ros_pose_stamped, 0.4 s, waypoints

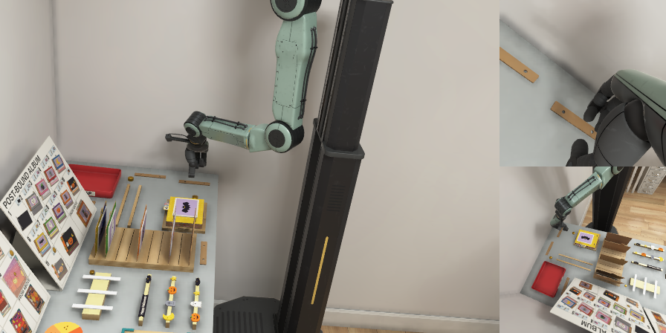R 324 -260 57, -5 15 -99, -6 -99 -15, 17, tips 22 32 129, 23 83 131, 8 52 90, -13 48 79. Base. Camera 326 1595 1071, -10 -88 -46, -99 5 12
pose: {position: {x: 0.3243, y: -0.2603, z: 0.0565}, orientation: {x: -0.996, y: 0.026, z: 0.029, w: 0.076}}
gripper: {position: 0.0165}
thumb: {thumb_x: 0.0219, thumb_y: 0.0319, thumb_z: 0.1291}
index: {index_x: 0.0228, index_y: 0.0827, index_z: 0.1307}
middle: {middle_x: 0.0081, middle_y: 0.0524, middle_z: 0.0895}
ring: {ring_x: -0.0133, ring_y: 0.0481, ring_z: 0.0794}
base: {forward: 0.0000, left: 0.0000, turn_left: 0.000}

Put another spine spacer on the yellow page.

pose: {position: {x: 0.3069, y: -0.2963, z: 0.0350}, orientation: {x: -1.000, y: 0.025, z: 0.003, w: 0.005}}
gripper: {position: 0.0143}
thumb: {thumb_x: 0.0219, thumb_y: 0.0326, thumb_z: 0.1290}
index: {index_x: 0.0234, index_y: 0.0770, index_z: 0.1302}
middle: {middle_x: 0.0081, middle_y: 0.0515, middle_z: 0.0888}
ring: {ring_x: -0.0133, ring_y: 0.0481, ring_z: 0.0795}
base: {forward: 0.0002, left: 0.0000, turn_left: 0.000}
